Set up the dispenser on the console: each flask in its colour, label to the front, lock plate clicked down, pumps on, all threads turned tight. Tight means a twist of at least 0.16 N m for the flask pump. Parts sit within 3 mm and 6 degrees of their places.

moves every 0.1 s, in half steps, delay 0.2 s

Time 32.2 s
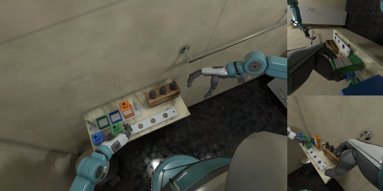C565 R544667332457576452425500567068t515506624i521588625m504588625e647620307 L455690294475574562407500463061t515492624i521416625m504415625e426639190

L500500500
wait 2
Lt500495500i500505500m500505500
hold
Lt500495500i500505500m500505500
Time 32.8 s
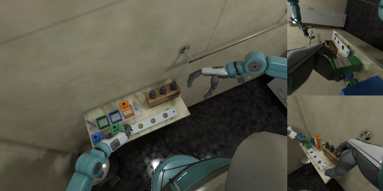C565 R544667332457576452425500567068t515506624i521588625m504588625e647620307 L456690294476576560407500463059t515490624i521416625m504416625e426639191

Lt500496500i500505500m500505500
Lt500496500i500505500m500505500
Lt500496500i500505500m500505500
Lt500501500i500505500m500505500
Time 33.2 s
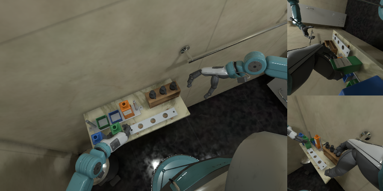C565 R544667332457576452425500567068t515506624i521588625m504588625e647620307 L456690294476576560407500463047t515485624i521423625m504423625e426639191

Li500505500m500505500
Li501500500m500502500
Lt500489499i500504499m500501499
Lt501479497i500509498m500503499
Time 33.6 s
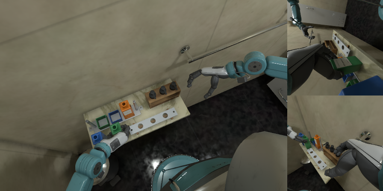C565 R544667332457576452425500567068t515506624i521588625m504588625e647620307 L456690294476576560407500463044t515487625i521427626m504428626e426639191

Lt502473495i499515497m500506498
L500490500t502476495m500507498
L500472500t502476494i499517496m500510497
L496446505
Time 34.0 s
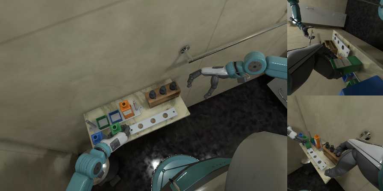C565 R544667332457576452425500567068t515506624i521588625m504588625e647620307 L456689294476577560407500463040t516482625i521427625m504427625e426639191

L488424508
L468428518500498500500e481476513
L439456534
L421482544
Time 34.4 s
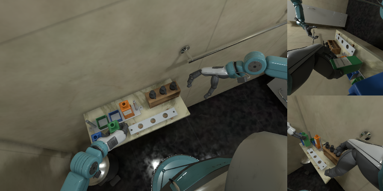C565 R544667332457576452425500567068t515506624i521588625m504588625e647620307 L452676296476576560407500462040t516482624i521427625m504427625e422634192

L421494546
L435504537
L453512527
L471512516
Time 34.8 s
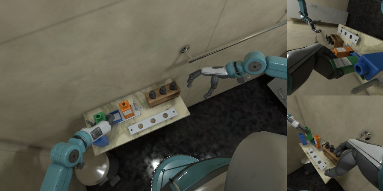C565 R544667332457576452425500567068t515506624i521588625m504588625e647620307 L437674305476577560407501462040t516482624i521427625m504427625e420634199

hold
Lt500476495i500517496m500509498
hold
hold
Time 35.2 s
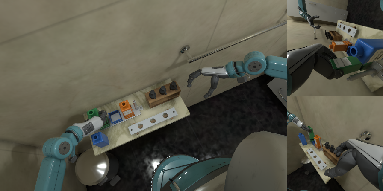C565 R544667332457576452425500567068t515506624i521588625m504588625e647620307 L433676307476577560407500462040t516483624i521427625m504427625e421635201

L500510500501502503500
L500518500501506503500
L502520501
L502518501
